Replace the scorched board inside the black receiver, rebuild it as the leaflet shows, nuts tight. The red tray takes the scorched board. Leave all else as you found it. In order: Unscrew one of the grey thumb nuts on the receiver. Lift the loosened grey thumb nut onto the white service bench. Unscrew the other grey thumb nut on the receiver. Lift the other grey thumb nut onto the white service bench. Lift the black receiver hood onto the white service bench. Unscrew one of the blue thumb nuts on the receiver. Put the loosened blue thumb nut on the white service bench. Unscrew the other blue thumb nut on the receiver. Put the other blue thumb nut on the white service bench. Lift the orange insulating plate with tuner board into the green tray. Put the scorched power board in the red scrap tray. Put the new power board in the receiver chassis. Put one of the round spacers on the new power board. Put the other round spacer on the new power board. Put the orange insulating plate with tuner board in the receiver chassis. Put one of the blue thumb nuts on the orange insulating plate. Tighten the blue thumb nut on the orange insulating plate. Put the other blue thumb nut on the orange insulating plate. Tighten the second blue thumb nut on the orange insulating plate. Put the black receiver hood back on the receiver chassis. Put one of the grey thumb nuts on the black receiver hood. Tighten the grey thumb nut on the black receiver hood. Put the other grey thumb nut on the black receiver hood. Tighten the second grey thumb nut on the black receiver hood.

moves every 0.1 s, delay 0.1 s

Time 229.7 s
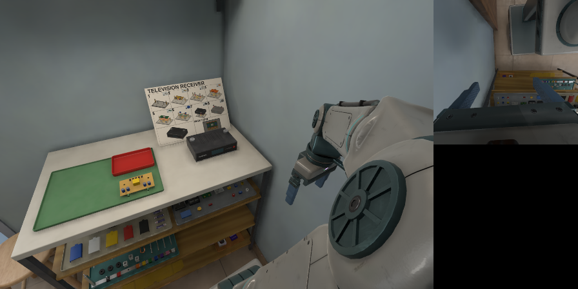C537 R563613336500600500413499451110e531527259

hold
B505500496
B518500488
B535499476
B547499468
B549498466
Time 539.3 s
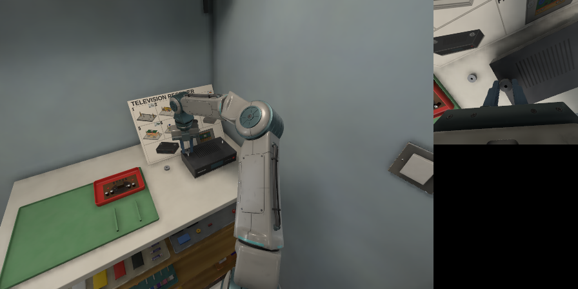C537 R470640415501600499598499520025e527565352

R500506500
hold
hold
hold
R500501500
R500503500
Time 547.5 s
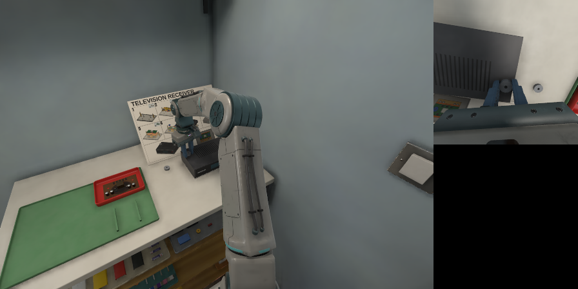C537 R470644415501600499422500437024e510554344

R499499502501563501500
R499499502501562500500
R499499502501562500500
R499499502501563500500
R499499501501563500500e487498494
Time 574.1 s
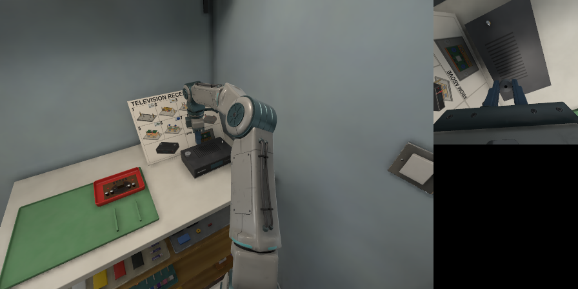C537 R483633426501600499533499406024e522561349

R550500525500445500500
R545504522500451500500
R537508519500458500500
R523507511500474500500
hold
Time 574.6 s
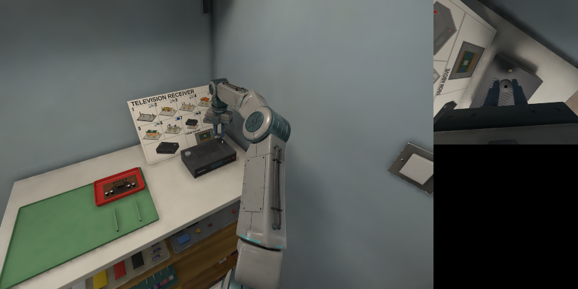C537 R505634437500600499591499459024e533571355

R501500500
hold
hold
R499507499500493500500e506504500
R498514497500487500500
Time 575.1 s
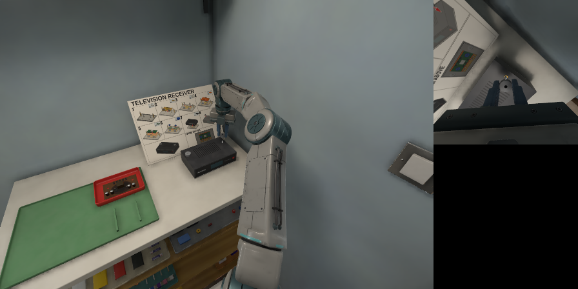C537 R509635439500600499596499474024e534573355

R499516497500489500500
R500511499
R500507500
R500506500
hold
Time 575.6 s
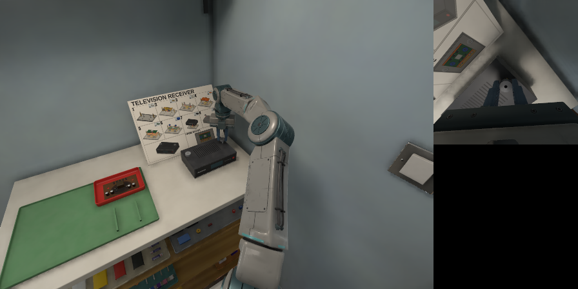C537 R509641438500600500599500486024e537574356

hold
hold
R499503501
hold
R499502500
R499502499
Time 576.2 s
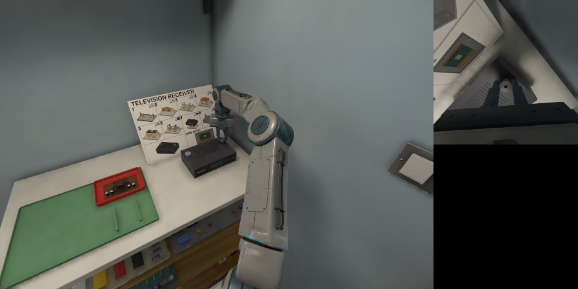C537 R509641439501600500599499486024e536575356

hold
R500502498
hold
hold
R501502499
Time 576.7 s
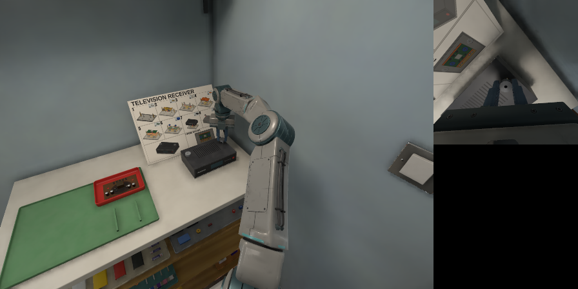C537 R509641438501600500599499486024e537574356

R502502500
hold
R501502501
R500502502
hold
